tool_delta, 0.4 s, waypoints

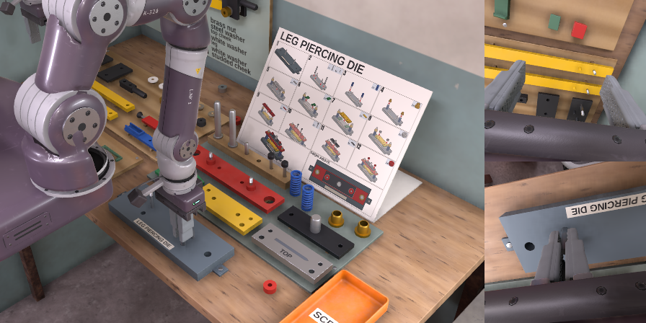R -123 886 922, 0 100 0, -70 0 71, 9. L -519 771 1508, 0 100 0, -71 0 71, 94. Base. Camera 934, 0 61 79, 100 0 0

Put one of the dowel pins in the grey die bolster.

R501499506500500499491 L500500500500500500500 B500500500
